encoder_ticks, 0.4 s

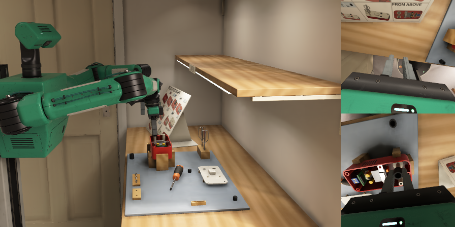R joints 103 -3 -99 84 -80 80 -101, 530 161 136, 6 1 -100, -11 99 1, 20. L joints 115 76 -105 120 -80 95 -132, 462 398 178, -1 0 -100, 9 -100 0, 22. Torso joints 607. Base. Camera 595 -1499 577, 0 98 -21, 100 -1 -1
3221,2012,918,2999,1142,2963,900,20,3361,2911,850,3408,1138,3134,550,22,607,0,0,2048

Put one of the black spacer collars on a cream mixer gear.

3212,2011,912,3000,1134,2956,902,0,3361,2911,850,3408,1138,3134,550,22,607,0,0,2048
